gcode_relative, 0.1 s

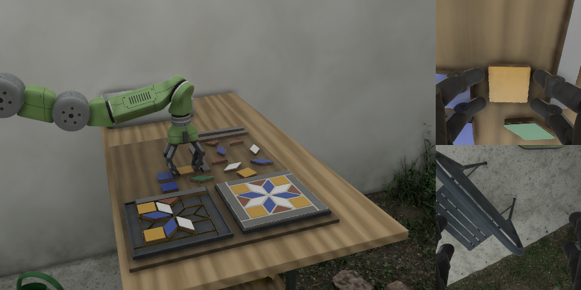R 446 -267 137, 0 0 -100, 0 100 0, 126, tips 18 -74 147, 18 74 147, -18 74 147, -18 -74 147. L 524 536 37, 0 0 -100, 77 64 0, 51, tips 18 34 146, 18 -34 146, -18 -33 147, -18 34 146. Base. Camera 1052 -509 630, -33 85 -41, 94 35 -5

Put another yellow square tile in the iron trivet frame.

T2 G91 G1 X-0.1 Y-0.1 Z-0.5 A0.0 B0.0 C0.0 S51.4
